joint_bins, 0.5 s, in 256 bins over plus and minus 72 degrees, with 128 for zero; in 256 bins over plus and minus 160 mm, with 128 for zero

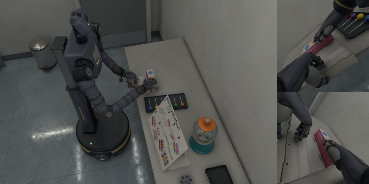R joints 20 20 -49 92 49 -43 -29, 460 30 782, 12 21 -97, 40 88 24, 30, tips 55 104 74, 27 143 97, 4 155 100, -18 145 97, -40 122 85. L joints -8 22 -50 121 -29 -84 68, 335 98 784, 6 1 -100, -97 -25 -6, 32, tips 15 -20 125, 21 -67 126, 4 -67 125, -13 -68 122, -27 -70 110. Torso joints 753. Base. Camera 539 -1342 2453, -7 63 -78, 100 4 -6

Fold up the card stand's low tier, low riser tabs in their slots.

128 128 128 128 128 128 128 40 128 128 128 128 128 128 128 128 128 128 128 128 128 128 128 131 129 128 126 128 130 129 55 128 123 127 128 128 128 128 128 128 128 128 128 128 128 128 128 128 128 128
